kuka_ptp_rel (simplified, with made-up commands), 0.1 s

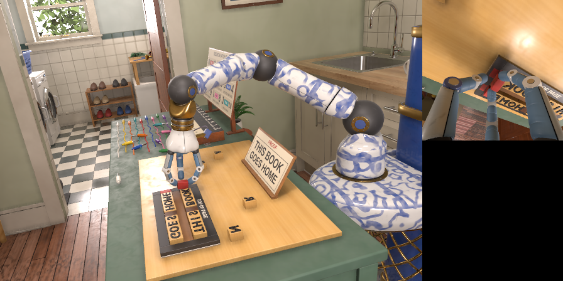R joints 42 60 80 83 -63 80 -53, 592 -3 56, 14 -1 -99, -2 100 -2, 27, tips 0 -19 144, 21 9 146, -21 10 146. Torso joints 413. Base. Camera 645 862 480, -16 -92 -35, -97 21 -11

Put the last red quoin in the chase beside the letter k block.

PTP_REL {A1 -0.09, A2 0.04, A3 -0.10, A4 0.27, A5 -0.06, A6 -0.20, A7 0.28}
GRIP(12.5)
SET_thumb({thumb_x 0.0, thumb_y -1.2, thumb_z 0.7})
SET_index({index_x 2.1, index_y 0.8, index_z 0.1})
SET_middle({middle_x -1.1, middle_y 0.1, middle_z 0.0})
